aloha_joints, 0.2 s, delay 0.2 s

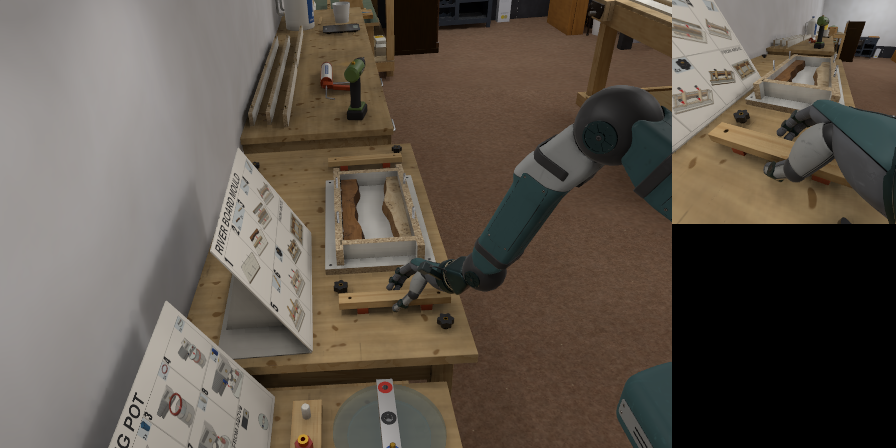R joints -40 55 103 -31 55, 531 441 -8, 1 65 -76, 100 -1 0, 45, tips 15 17 125, 24 76 125, 6 77 125. Torso joints 714. Base. Camera -313 543 732, 84 1 -54, -3 -100 -7
[-0.696, 0.967, 1.803, -0.540, 0.955, 0.46, 0.015, 0.017, 0.125, 0.024, 0.076, 0.125, 0.006, 0.077, 0.125, 0.714, 0.000, 0.000, 0.000]

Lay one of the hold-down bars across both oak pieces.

[-0.695, 0.966, 1.804, -0.540, 0.955, 0.33, 0.015, 0.025, 0.125, 0.024, 0.070, 0.125, 0.006, 0.070, 0.125, 0.714, 0.000, 0.000, 0.000]
